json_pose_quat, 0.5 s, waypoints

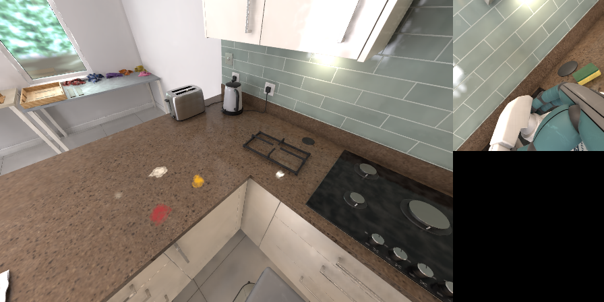R 466 -403 262, 71 69 -14, 65 -72 -24, 47, tips 12 8 104, 17 64 105, 4 71 105. Base. Head 43 43. Camera 0 213 620, 54 50 -68, 68 -73 0
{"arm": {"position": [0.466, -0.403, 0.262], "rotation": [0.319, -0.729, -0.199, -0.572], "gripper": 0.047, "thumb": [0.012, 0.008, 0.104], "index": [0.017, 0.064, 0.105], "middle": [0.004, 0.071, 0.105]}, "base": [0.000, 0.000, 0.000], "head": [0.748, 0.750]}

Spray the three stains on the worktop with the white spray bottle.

{"arm": {"position": [0.467, -0.402, 0.263], "rotation": [0.317, -0.730, -0.200, -0.572], "gripper": 0.032, "thumb": [0.014, 0.018, 0.103], "index": [0.018, 0.058, 0.105], "middle": [0.004, 0.066, 0.105]}, "base": [0.006, 0.023, -0.010], "head": [0.746, 0.750]}
